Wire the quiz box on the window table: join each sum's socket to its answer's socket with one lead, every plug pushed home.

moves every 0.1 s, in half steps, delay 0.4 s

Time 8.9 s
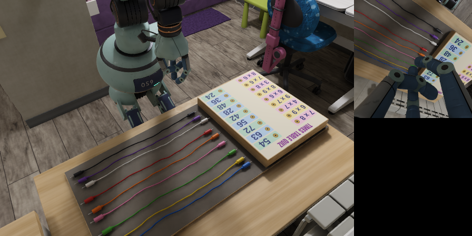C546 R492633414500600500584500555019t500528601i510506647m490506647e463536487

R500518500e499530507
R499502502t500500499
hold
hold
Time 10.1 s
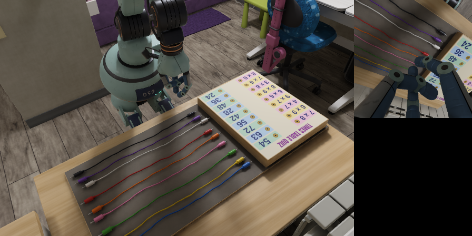C546 R492645415501600501588498548019t500529602i510506647m490506647e463546488

R503518513513552493500
R501518514516552493500
R501518514516552493500
R501520514517552495500
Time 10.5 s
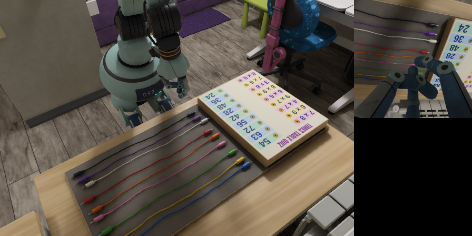C546 R493649419509599507599490512019t500528602i510506647m490506647e463546487

R503520513518552497500t500500501
R503520513519552495500
R503520513521552496500
R501520511523550498500
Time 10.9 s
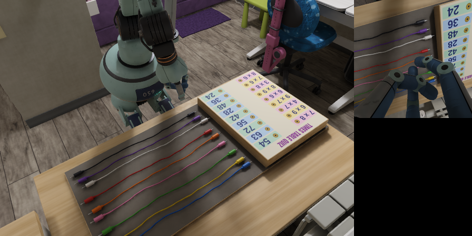C546 R494653423518598513595486472019t500528601i510506647m490506647e463547485

R502520510523550498500
R502522510524548499500t500500499
R501522508526548500500
R501522508526548500500
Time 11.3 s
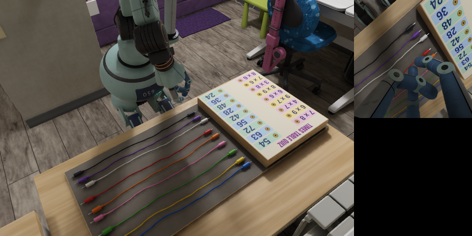C546 R495657426527595518576491435019t500528602i510506647m490506647e463548482

R501524508527548501500
R501522506527546501500
R501522506529546503500t500500501
R499524507529546503500
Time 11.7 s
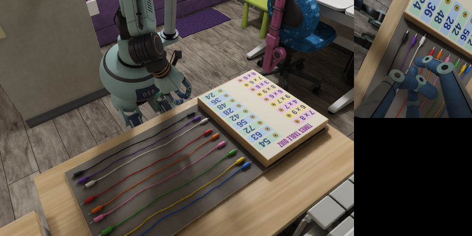C546 R496662428535591524547506412019t500528602i510506647m490506647e463550477

R499524507530544504500
R501524506532544505500
R500522503532542505500
R499524504533542507500t500500499
